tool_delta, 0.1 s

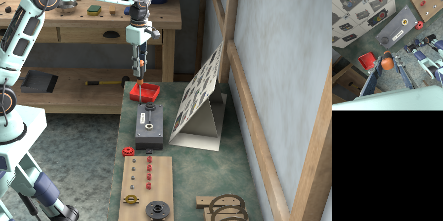R -80 815 1495, 0 100 0, -45 0 -90, 32. Base. Camera 1051, 1 56 83, 100 -3 0

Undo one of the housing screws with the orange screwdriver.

R500501502500499439468 B500500500
